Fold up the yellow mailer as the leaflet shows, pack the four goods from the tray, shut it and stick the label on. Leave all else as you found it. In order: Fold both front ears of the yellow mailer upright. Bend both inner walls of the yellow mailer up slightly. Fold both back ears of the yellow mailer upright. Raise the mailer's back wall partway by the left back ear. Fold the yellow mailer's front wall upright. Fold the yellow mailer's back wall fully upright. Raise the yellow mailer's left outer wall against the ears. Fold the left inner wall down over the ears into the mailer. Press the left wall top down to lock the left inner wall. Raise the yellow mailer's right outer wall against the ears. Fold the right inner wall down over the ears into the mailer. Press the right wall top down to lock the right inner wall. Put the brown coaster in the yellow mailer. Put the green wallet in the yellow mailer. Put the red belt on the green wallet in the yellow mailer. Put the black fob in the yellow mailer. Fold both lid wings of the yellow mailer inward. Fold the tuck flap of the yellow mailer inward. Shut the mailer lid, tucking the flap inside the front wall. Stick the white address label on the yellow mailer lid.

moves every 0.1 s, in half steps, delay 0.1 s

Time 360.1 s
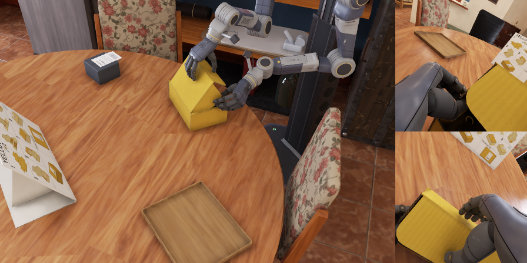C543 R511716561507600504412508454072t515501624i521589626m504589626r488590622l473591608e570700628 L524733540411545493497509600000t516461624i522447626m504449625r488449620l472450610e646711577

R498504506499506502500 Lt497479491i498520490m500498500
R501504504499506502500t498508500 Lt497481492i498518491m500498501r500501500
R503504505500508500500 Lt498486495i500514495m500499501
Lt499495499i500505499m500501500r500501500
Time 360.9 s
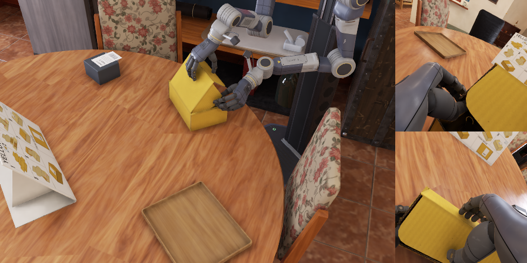C543 R511717561507600503409507459068t513506624i521590626m504589626r488590622l473591608e571700628 L524733540411545493497509600003t516464624i521445626m504447624r488449620l472449609e646711577

Rt502504501 Lt499504500m500495501r499491502l502493500
Rt502503500i499499499 Lm500496501r499492502l501494499
L501498502t499503500i500497499m500495500r500494501l500494500
R497504503t502502500 L508496502t500501500i500498499l499493500
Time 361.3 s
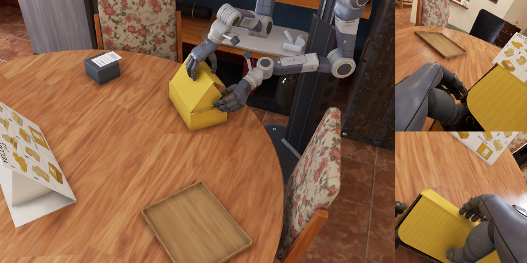C543 R511717562507600503409507459068t514506625i521590625m504589625r488590622l473591608e571700628 L524733539411546493497509600013t515468624i521439626m504441625r488441621l473442609e646711577

R496506501t502502500 L518490503t500501500i500497499m500497500r500497500l499494500
R492510500501500498500 L532484503i500499500l500496500
R488512499501500496500t503502500 L544480506
R486514498502502494500i501500501 L550488514503502497500
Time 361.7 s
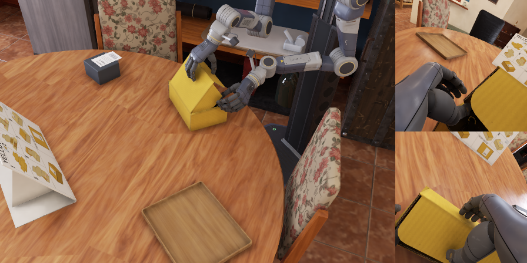C543 R511718561507600504409508459069t514505624i520589625m504589625r488590622l473591608e570700628 L528731540411546493497509600018t515470624i521437625m504437625r488436622l472435609e650710579

R488512499502502492500 L548498528507506496500i500499500
R490510497502500494500t502504501 L541516545512510493500i501500500e545482532
R492508500501500496500 L533532559515512490500r500501500l500501500
L521540564515512490500t500496500i500502500m500501500
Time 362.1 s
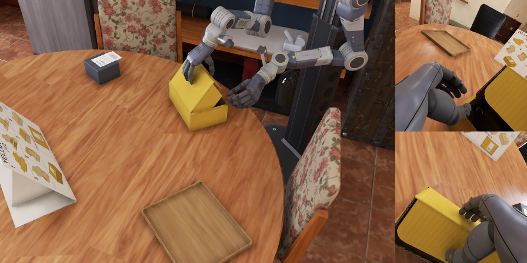C543 R509720560512599506410513459071t515503624i521589626m504589625r488590622l473591608e568698626 L538732546413549499501504600018t515470624i521436625m504437625r488436622l472434609e660707585

R498502501t502506501 L509546563513512491500t500499500i500501500
R498502501500500500500t501505500m500499500r500495500l500495501 L490550555508510494500t500496500i499502500
Rt500508500i500497500m500498500 L473548544505506497500t500502500i500500501
L471536529m500499500
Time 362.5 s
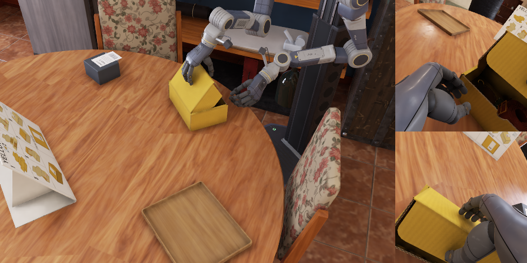C543 R508721560513599506410514460071t515503625i521589626m504589625r488589622l473590609e568698625 L540742559417554511510494599015t515467624i521438625m504438625r488437621l472435609e663706586

L479524517i500499500
L489512509
hold
Rt501505500i500499500
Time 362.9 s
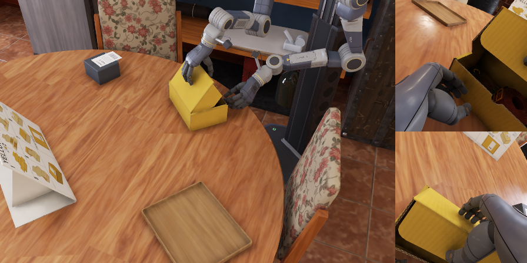C543 R508721560513599506410514460069t514504624i521588625m504588625r488585622l473586609e568698625 L535748564417554512510493599017t515469624i521437626m504437625r488437621l472435609e658708583

Rt501503500
Rt501501500i500501500m500500501
L494500498
Rm500501500 L488500497
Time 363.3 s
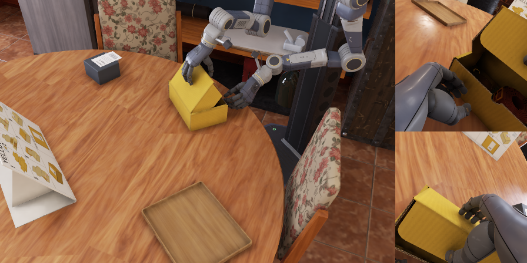C543 R508721560513599506410514460070t514503624i521589625m504588625r488585622l473586609e568698625 L535748564417554513510493599017t515469624i521437625m504437625r488437621l472435609e658708583

Rt501502501 L487500496
R501504504499500502500 L488498497
R505510505498500506500 L492498498
R509514507495500511500t500506500i500498500m500499500
